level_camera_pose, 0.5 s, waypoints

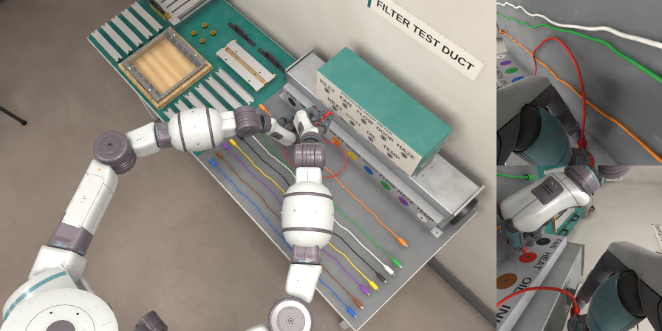R 102 1270 723, 66 49 57, -66 0 75, 1, tips 21 42 153, 25 71 156, 9 56 78. L 17 1430 791, 54 46 71, -60 -39 70, 1, tips 20 -44 153, 24 -73 155, 8 -56 78. Base. Camera 1479, -11 91 40, 99 12 0
R526818431566549557434500575001t500500500i500500500m500500500 L504858448554546571440461570001t500500500i500500500m500500500 B500500500

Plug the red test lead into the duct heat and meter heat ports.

R526817432566549557434500575000t502510497i501490497m500499500 L505857449553546571440462570000t502491498i501509497
